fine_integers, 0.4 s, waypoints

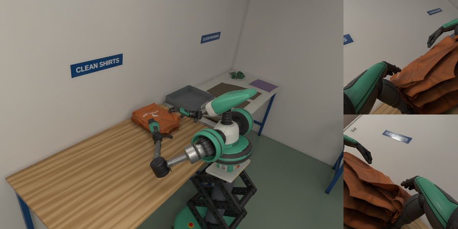R 635 -192 865, 63 48 -61, 48 37 79, 96, tips 14 -12 123, 21 104 125, 4 106 126, -12 107 121, -28 104 102. L 625 59 862, 65 -43 -63, -52 36 -78, 96, tips 14 13 123, 21 -101 126, 4 -106 126, -13 -107 122, -27 -102 103. Base. Camera -441 1274 1964, 51 -69 -51, -75 -65 11
63466,-19191,86534,11084,22502,11056,9600,1387,-1184,12292,2081,10373,12488,369,10589,12563,-1247,10691,12137,-2782,10399,10242,62455,5916,86214,-11747,22268,-10518,9600,1422,1252,12283,2121,-10146,12557,371,-10610,12555,-1287,-10720,12195,-2746,-10244,10327,0,0,0

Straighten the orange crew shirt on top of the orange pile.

62496,-19027,86502,11149,22471,11119,9600,2179,-1135,12371,2081,10567,12473,375,10606,12561,-1241,10691,12139,-2788,10480,10225,61560,5719,86324,-11811,22236,-10566,9563,2014,862,12479,2139,-10570,12389,377,-10627,12554,-1280,-10717,12198,-2786,-10438,10198,0,-1,0
